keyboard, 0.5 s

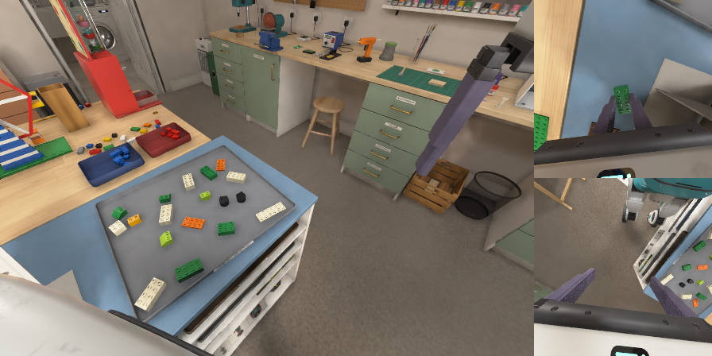R 269 180 183, 0 100 0, -94 0 34, 128. L -653 499 189, 0 100 0, 95 0 -31, 30. Base. Head 20 45. Camera 1368, 0 71 71, 100 0 0

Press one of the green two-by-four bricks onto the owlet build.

L> a101 f1 s71 e17 x30
